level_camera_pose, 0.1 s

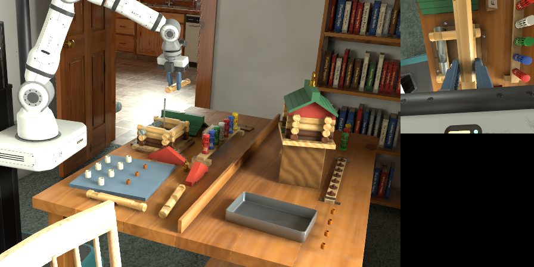R -74 408 1787, 10 97 24, 93 -1 -36, 24. Base. Camera 654, 2 32 95, 100 -6 0
R482602697510597524593499464024 B500500500

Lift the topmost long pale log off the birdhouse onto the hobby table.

R482605711510597524593500464000
